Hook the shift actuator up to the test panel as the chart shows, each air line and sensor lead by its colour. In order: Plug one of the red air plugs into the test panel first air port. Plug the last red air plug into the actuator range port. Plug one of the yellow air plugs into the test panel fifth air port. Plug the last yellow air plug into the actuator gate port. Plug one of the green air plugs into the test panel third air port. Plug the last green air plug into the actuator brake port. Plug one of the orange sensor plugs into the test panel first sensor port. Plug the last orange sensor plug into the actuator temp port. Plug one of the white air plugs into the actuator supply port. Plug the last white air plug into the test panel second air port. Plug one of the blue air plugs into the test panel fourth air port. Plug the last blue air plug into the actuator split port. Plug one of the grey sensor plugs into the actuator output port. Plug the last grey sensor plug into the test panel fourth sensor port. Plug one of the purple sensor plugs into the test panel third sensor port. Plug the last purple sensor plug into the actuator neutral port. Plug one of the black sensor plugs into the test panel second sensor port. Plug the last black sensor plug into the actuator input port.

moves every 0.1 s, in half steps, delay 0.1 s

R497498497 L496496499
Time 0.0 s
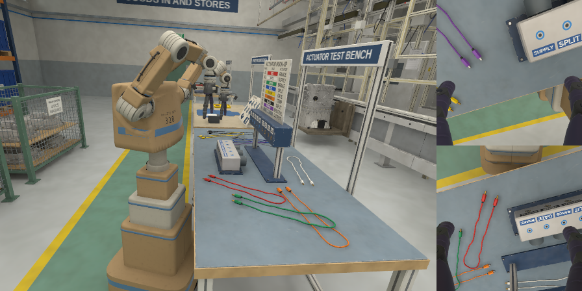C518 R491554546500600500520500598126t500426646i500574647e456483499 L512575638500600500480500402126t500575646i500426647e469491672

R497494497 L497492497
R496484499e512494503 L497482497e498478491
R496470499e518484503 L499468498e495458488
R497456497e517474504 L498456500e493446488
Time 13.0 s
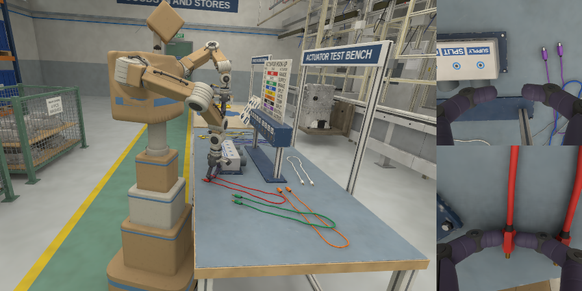C518 R501635530495598519451514414010t500486630i500512629e483527483 L511575635500600500489500599025t500521630i500479630e487474673

R497428487500506502500t500503499i500496498
R496414460497530503500t500503499i500495498
R494418434496558507500t500504499
R500428428496574509500i500494497
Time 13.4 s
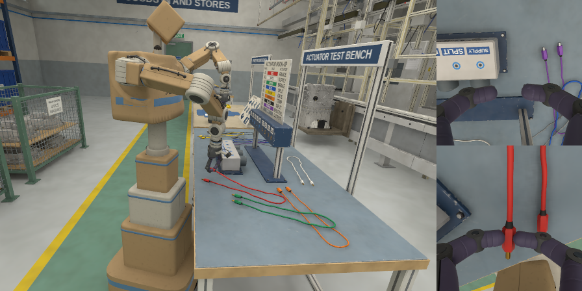C518 R501621525497598518439512422009t500487630i500512630e484519476 L511575635500600500489500599025t500521630i500479630e487474673

R506436437495580511500t500505498i500492496
R512442452495582513500t500505497i500491495
R516446461495584513500t500506497i500490495
R518448470495584511500e490476481
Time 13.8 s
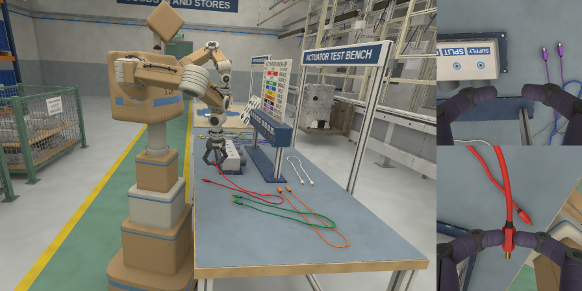C518 R503607512500599516403503477008t500487630i500512630e479510460 L511575635500600500489500599025t500521630i500479630e487474674

R519450476496584509500t500507496i500489494e495474488 Le504506501
R521448481496586509500t500508495i500488493
R520450485498584510500
R524448488498582508500t500509495i500486492
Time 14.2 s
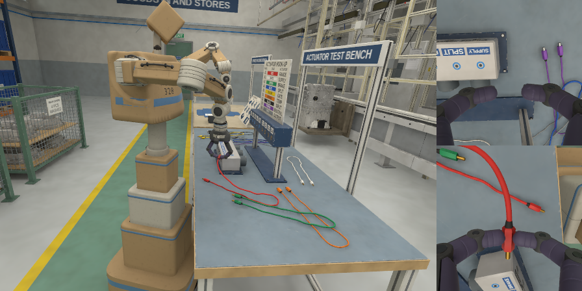C518 R508598508502599513405498530008t500487630i500511630e479507458 L511575635500600500489500599025t500521630i500479630e487475674

R523450490496582507500
R525448492496582507500t500510494i500485491e507462522
R526446494497582505500e506446526
R526444494497584505500t500511493i500484489e505450528
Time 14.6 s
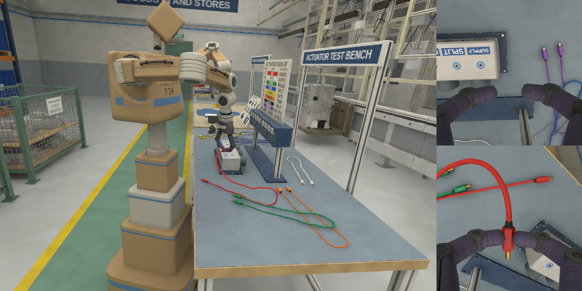C518 R513588506503599510439494579008t500488631i500511630e479501460 L511575635500600500489500599025t500521630i500479630e487475674

R527442492495586505500e504450532
R527440490495584503500t500512492i500482488e501446535
R528436489494582500500e499448537
R529426485492582498500t500513492i500481487e496446540
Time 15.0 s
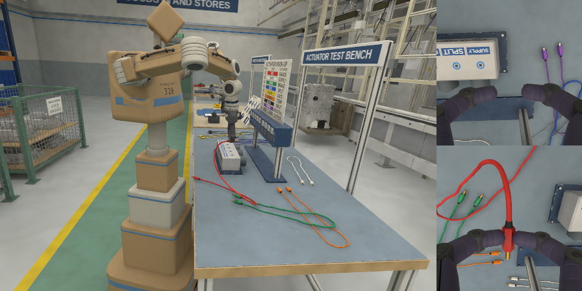C518 R521574504505600503504497600008t500488630i500511630e479487467 L511575635500600500489500599025t500521630i500479630e487475674

R528426480493576496500e493442544
R516452486495546497500i500480486e494462531
Re498486516
hold
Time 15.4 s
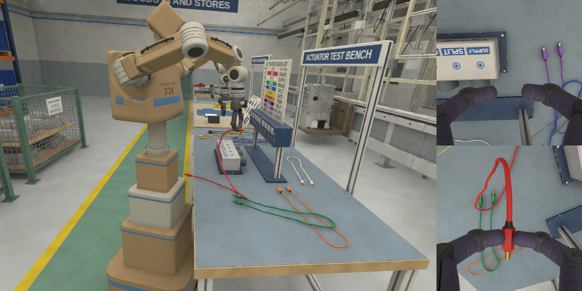C518 R525564501507600496539500592007t500488631i500511630e477479472 L511575635500600500489500599025t500521630i500479630e487475674

hold
Rt500510494i500485490
Rt500506496i500490494
hold
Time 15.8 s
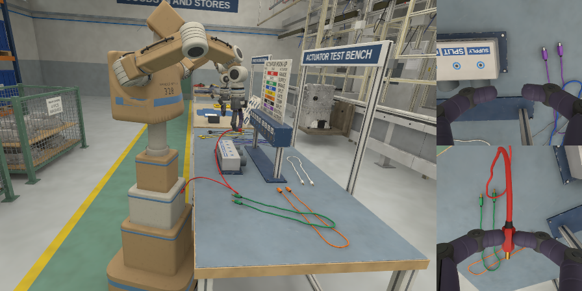C518 R525564501507600496539501592007t500488631i500511630e477479473 L511575635500600500489500599025t500521630i500479630e487475674

R494498499
Rt500506497
R497498497
hold
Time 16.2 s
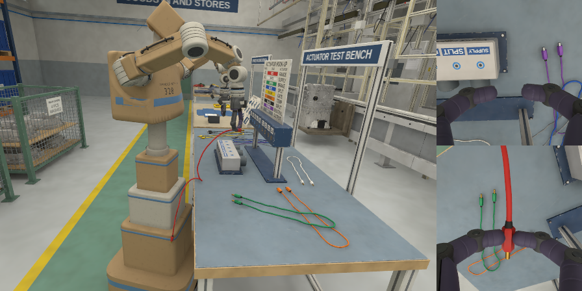C518 R525564501507600496539501592008t500487631i500511630e477479473 L511575635500600500489500599025t500521630i500479630e487475674

hold
hold
hold
hold
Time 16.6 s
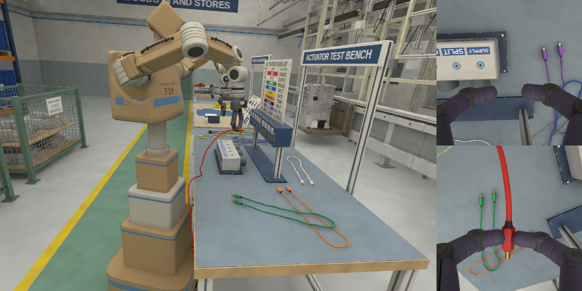C518 R525564501507600496539501592008t500487631i500511630e477479473 L511575635500600500489500599025t500521630i500479630e487475674

hold
E493500
E471501
E438503
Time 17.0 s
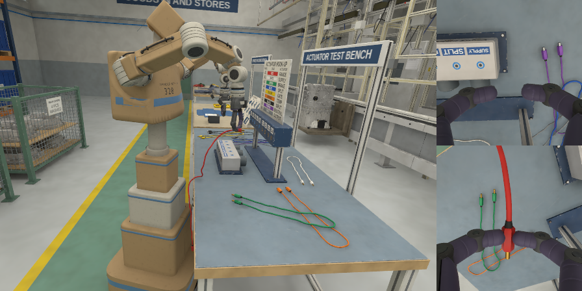C518 R525564501507600496539501592008t500487631i500511630e477479473 L511575635500600500489500599025t500521630i500479630e487475674

E405505
E383507
E380507
E397506
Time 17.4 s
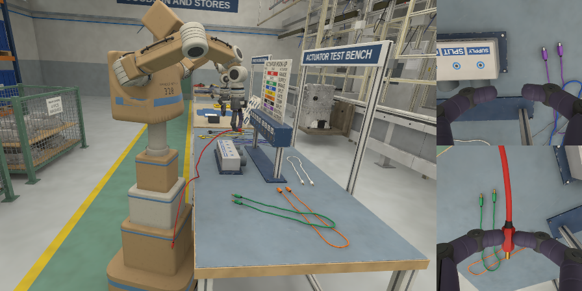C518 R525564501507600496539501592008t500487631i500511630e477479473 L511575635500600500489500599025t500521630i500479630e487475674

E430504
hold
hold
hold
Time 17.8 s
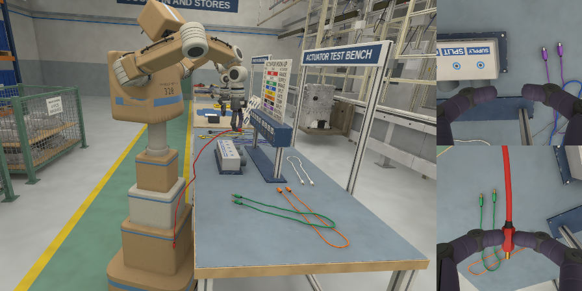C518 R525564501507600496539501592008t500487631i500511630e477479473 L511575635500600500489500599025t500521630i500479630e487475674

hold
hold
hold
hold
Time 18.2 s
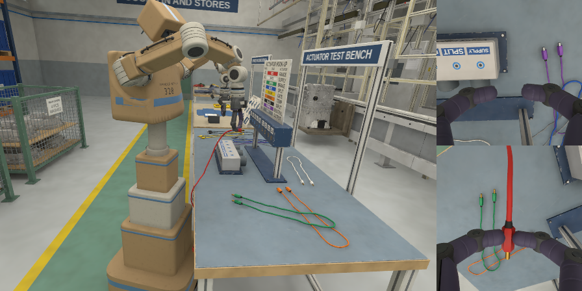C518 R525564501507600496539501592008t500487631i500511630e477479473 L511575635500600500489500599025t500521630i500479630e487475674

hold
hold
hold
hold
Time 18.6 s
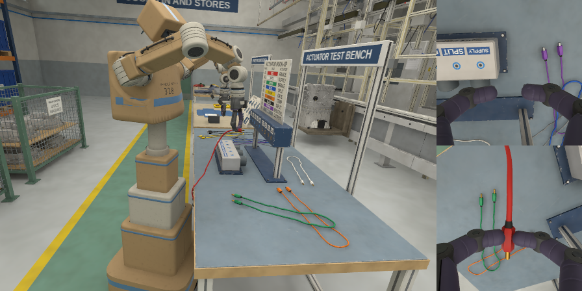C518 R525564501507600496539501592008t500487631i500511630e477479473 L511575635500600500489500599025t500521630i500479630e487475674

hold
hold
B500502501
B501508506
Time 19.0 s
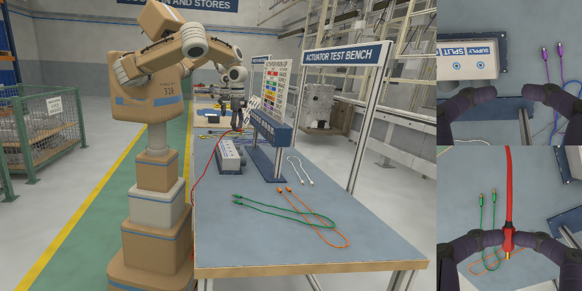C518 R525564501507600496539501592008t500487631i500511630e477479473 L511575635500600500489500599025t500521630i500479630e487475674

B502518515
B502529524
B503539532
B504547538
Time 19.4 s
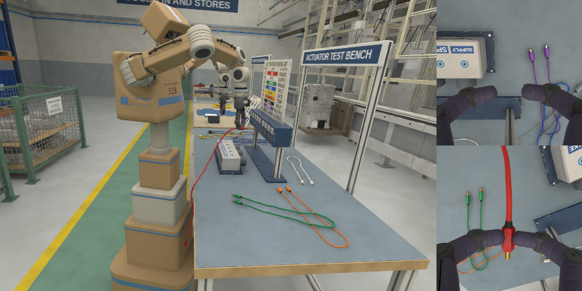C518 R532564519507600497533500594008t500487631i500511630e486479488 L509575652500600500482500598025t500521630i500479630e482475690

Rt500507496i500488492 B504554544
Rt500509495i500486490 B504562551
Rt500510494i500484489 B504565553
Rt500512493i500482487 B504568555
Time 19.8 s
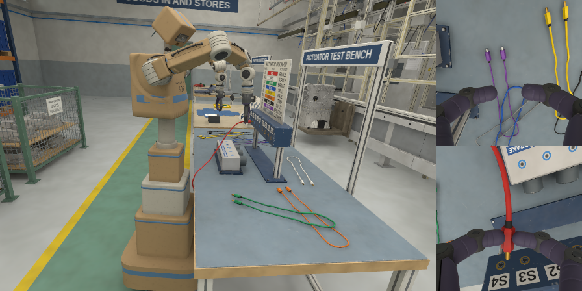C518 R543564560508600498519501598007t500487631i500511630e502479522 L501575688500600500468500595025t500521630i500479630e469475721

Rt500513492i500481486 B504569556
Ri500480485 B504567554
B504564552
B504558548
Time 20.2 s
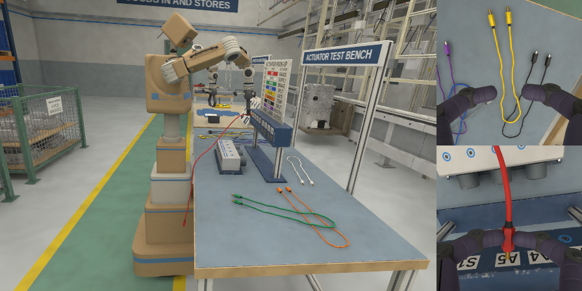C518 R547564602508600499505501600007t500488631i500511630e511478553 L488575723500600500455500589025t500521630i500479630e455475747

B504551542
B503543534
B502533527
B502523519
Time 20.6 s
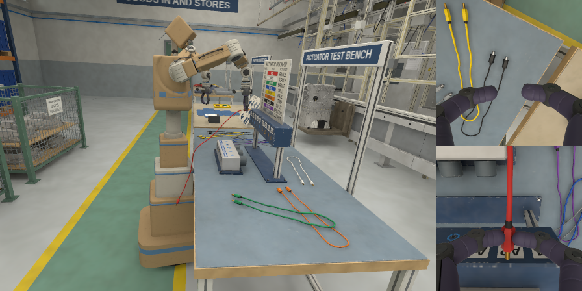C518 R547564636508600500493501600007t500488631i500511630e517479586 L474575750500600500445500584025t500521630i500479630e437474771

B501513510
hold
hold
hold
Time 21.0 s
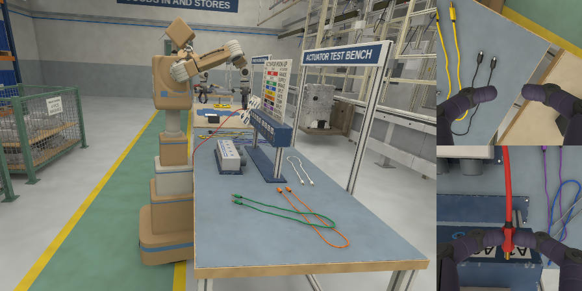C518 R546564643508600500491501600007t500488631i500511630e518479595 L470575755500600500443500582025t500521630i500479630e431474778

hold
hold
hold
L498496496
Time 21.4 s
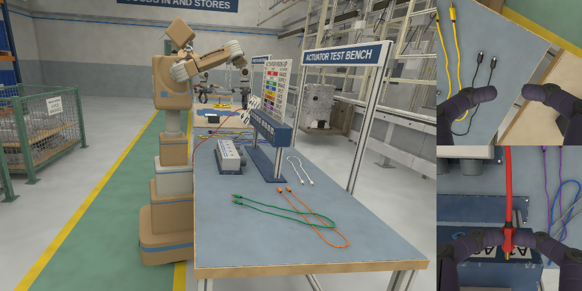C518 R546564644508600500491501600007t500488631i500511630e518479596 L470575756500600500443500582025t500521630i500479630e431475778

hold
hold
R498498496
hold
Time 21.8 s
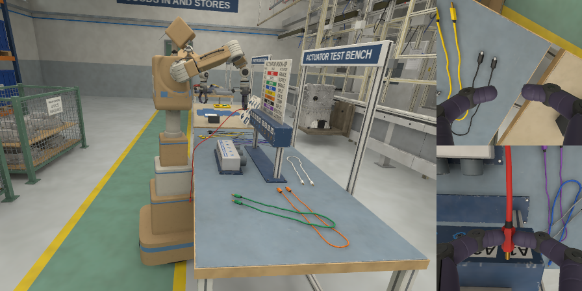C518 R546564643508600500491501600007t500488631i500511630e518479596 L470575755500600500443500582025t500521630i500479630e431475778

hold
hold
hold
hold
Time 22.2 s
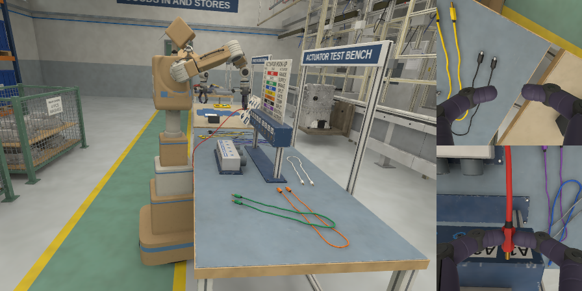C518 R546564643508600500491501600007t500488631i500511630e518479596 L470575755500600500443500582025t500521630i500479630e431475778

R496500498
R490514502500500504500
R486532506500500508500i500481486
R496552504500500510500
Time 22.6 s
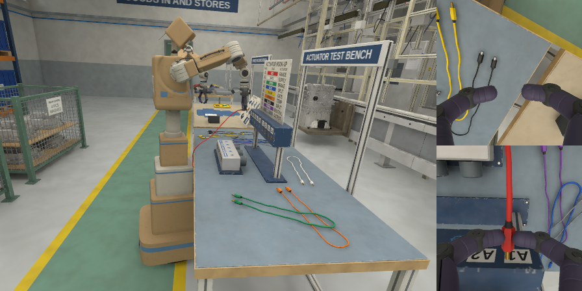C518 R544568644505600500491501600007t500488631i500511630e518481597 L470575755500600500443500582025t500521630i500479630e431475778

R508564500500500510500
R518558499500500508500t500512493i500482487
R520542499
R512522498
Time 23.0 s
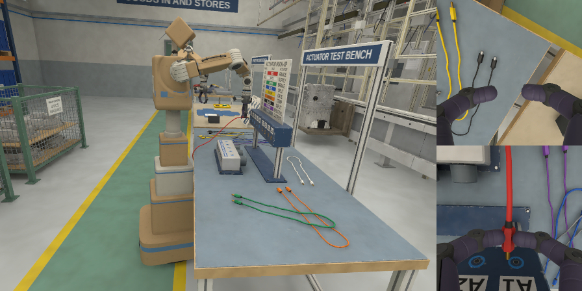C518 R548580645499600499491501600007t500488631i500511630e520490602 L470575755500600500443500582025t500521630i500479630e431475778

R502506498502498500500
hold
hold
hold
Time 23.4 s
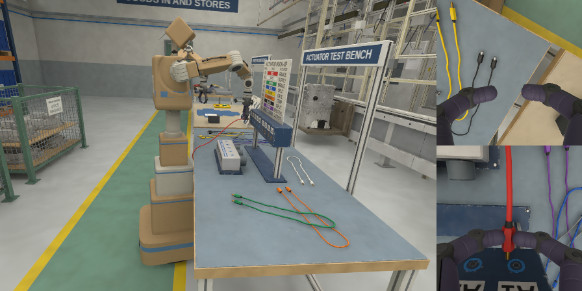C518 R548581645499600500490500599007t500488631i500511630e520491602 L470575755500600500443500582025t500521630i500479630e431475778

hold
hold
R500498502
R502498508500502500500
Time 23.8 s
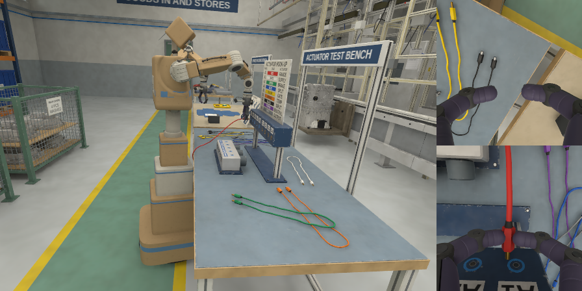C518 R549581645499600500490500599007t500488631i500511630e520491602 L470575755500600500443500582025t500521630i500479630e431475778

R504498512
R504498510
R504496504
R504496498
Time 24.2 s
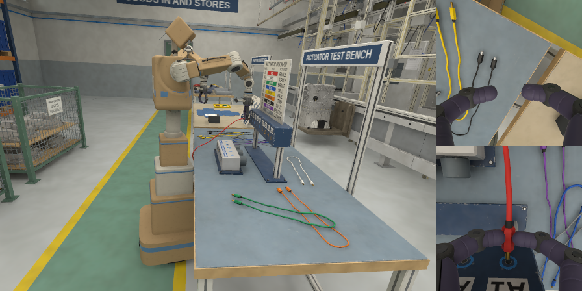C518 R550581648499600500491500600007t500488631i500511630e519492606 L470575755500600500443500582025t500521630i500479630e431475778

R502498498
R502498498
R504496498
R506496496
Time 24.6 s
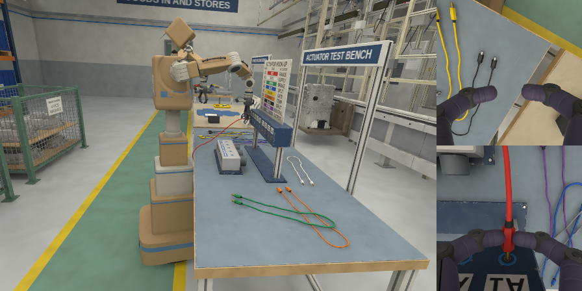C518 R551581648499600500491500600007t500488631i500511630e519492607 L470575755500600500443500582025t500521630i500479630e431475778

R504498496
hold
hold
R506496498t500513492i500480485
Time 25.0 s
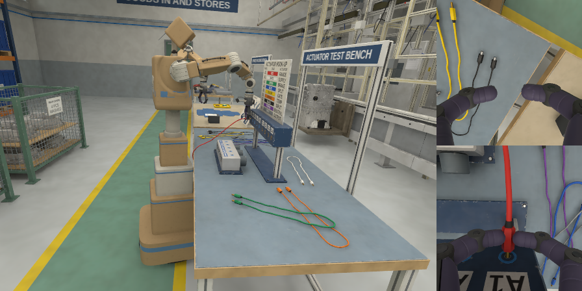C518 R552581648499600500491500600007t500488631i500511630e519493608 L470575755500600500443500582025t500521630i500479630e431475778

R510496498t500514491i500478483
R514496498t500515490
R514496496i500477482
R516496497
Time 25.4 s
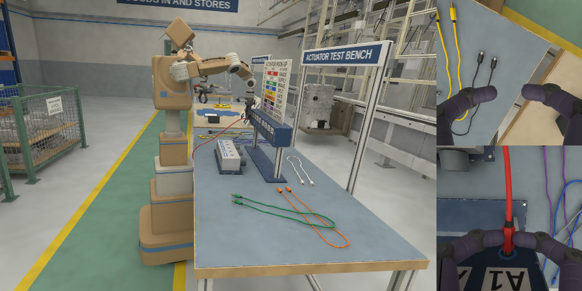C518 R553581648498600500491500600007t500488631i500511630e518493609 L470575755500600500443500582025t500521630i500479630e431475778

R518496499
hold
hold
hold
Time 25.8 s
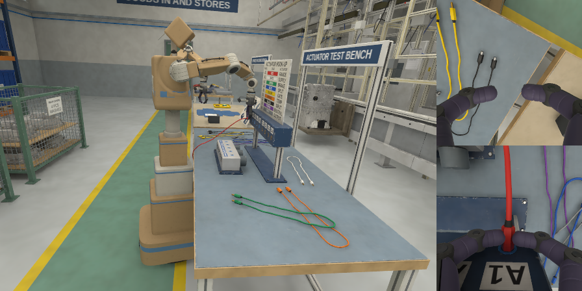C518 R554581648498600500491500600007t500488631i500511630e518495611 L470575755500600500443500582025t500521630i500479630e431475778

hold
hold
R500498496
R494498494
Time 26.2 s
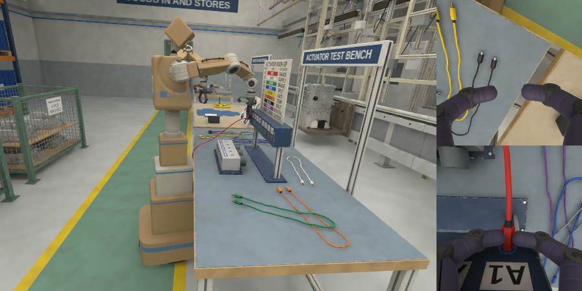C518 R554581648499600500491500600007t500488631i500511630e518495611 L470575755500600500443500582025t500521630i500479630e431475778

R492498494
hold
hold
hold
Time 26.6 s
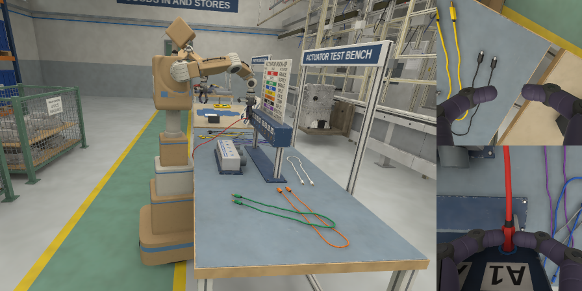C518 R554581648499600500491500600007t500488631i500511630e518493609 L471575755500600500443500582025t500521630i500479630e431475778

Rt500511493i500482488
Rt500504498i500493497
Rt500499500i500501500
Rt500497500i500503500
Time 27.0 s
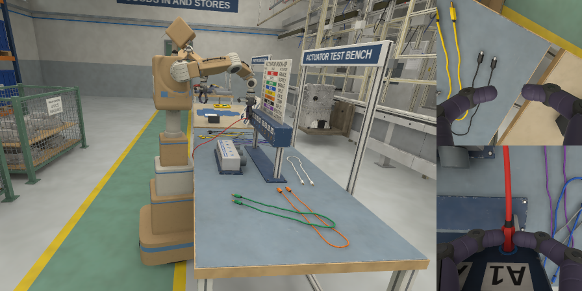C518 R554581648499600500491500600008t500487631i500511630e518493609 L470575755500600500443500582025t500521630i500479630e431475778

Rt500494500i500505500
Rt500492499i500508500
R498498498t500495499i500505500
Rt500498499
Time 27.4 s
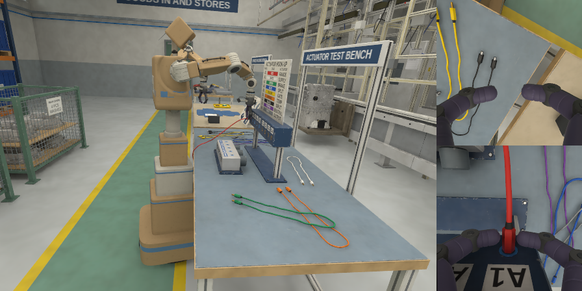C518 R554581648499600500491500600020t500481631i500517630e518493609 L470575755500600500443500582025t500521630i500479630e431475778

hold
Rt500501500
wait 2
R494464496
R484430493
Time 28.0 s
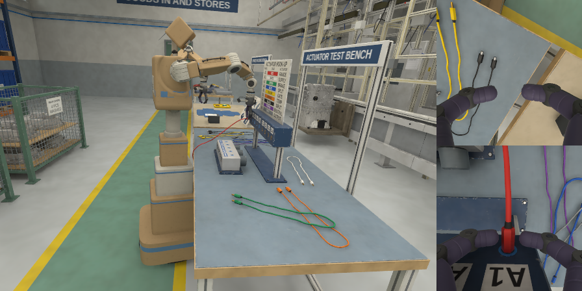C518 R554578648499600500491500600022t500481630i500518630e518492609 L470575755500600500443500582025t500521630i500479630e431475778

R459422485
R433442472e502446442
R417482455e511470424
R408522447e517500423
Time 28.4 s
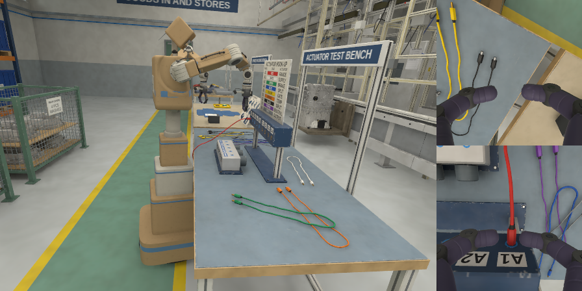C518 R544567645500600500491500600022t500481630i500518630e518483601 L470575755500600500443500582025t500521630i500479630e431475778

R410542445500500502500e518522433
R418542449e514522448
R447526468
R476510487500500502500
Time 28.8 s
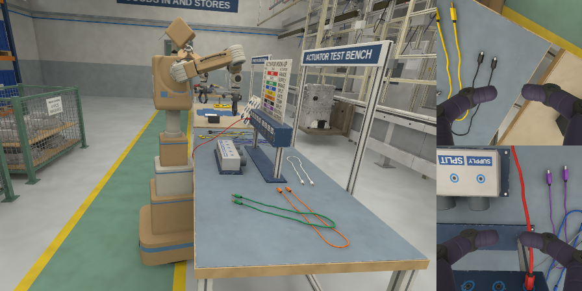C518 R527575634500600500491500600022t500481630i500518630e521485585 L470575755500600500443500582025t500521630i500479630e431475778

R494500496
hold
B499501501
B491503501
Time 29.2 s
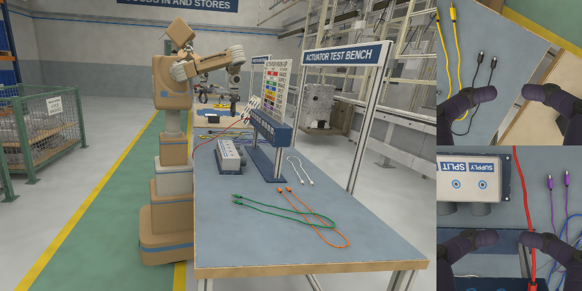C518 R526575634499600500491500600022t500481630i500518630e521485585 L470575755500600500443500582025t500521630i500479630e431475778

B477505502
B462508503
B452510503
B450511503
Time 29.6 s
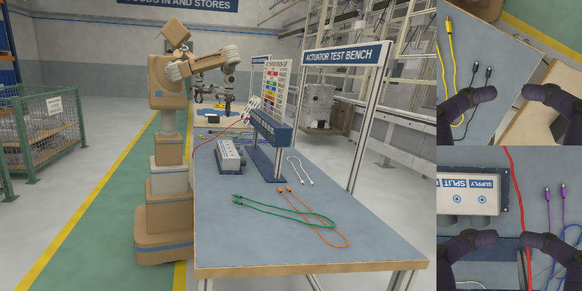C518 R511575634500600500490500600022t500481630i500518630e507484584 L454575754500600500442500582025t500521630i500479630e414474777

B452511504
B463508503
B478505502
hold
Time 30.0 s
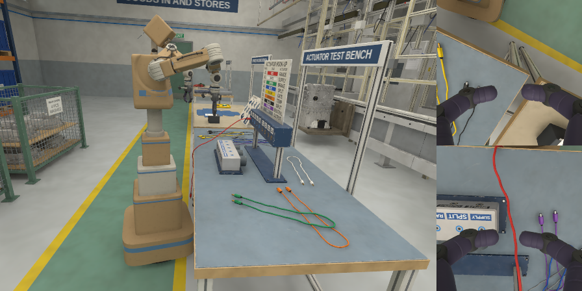C518 R495575633500600500489500599022t500481630i500518630e492485584 L437575753501600500442500581025t500521630i500479630e399474775

hold
hold
hold
hold
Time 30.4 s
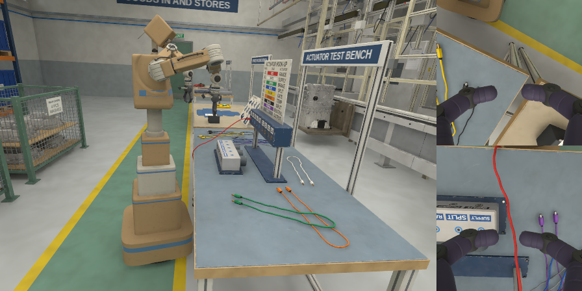C518 R496576634499600500489500599022t500481630i500518630e492485584 L439575754500600500442500581025t500521630i500479630e398474775

hold
hold
hold
hold
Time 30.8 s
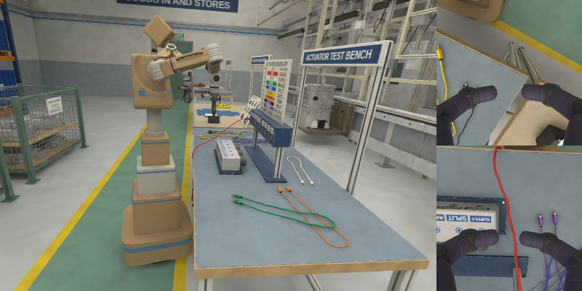C518 R496575634499600500489500599022t500481630i500518630e492485584 L438575753500600500442500581025t500521630i500479630e398475775

hold
hold
hold
hold
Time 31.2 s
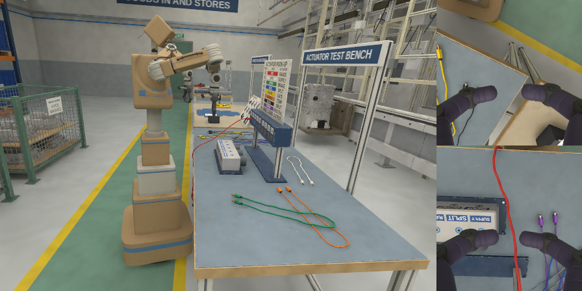C518 R496575634499600500489500599022t500481630i500518630e492485584 L438575753500600500442500581025t500521630i500479630e398475775

hold
hold
hold
hold
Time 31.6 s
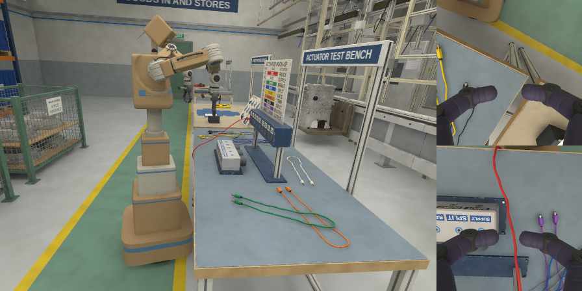C518 R496575634499600500489500599022t500481630i500518630e492485584 L438575753500600500442500581025t500521630i500479630e398475775

hold
hold
hold
hold
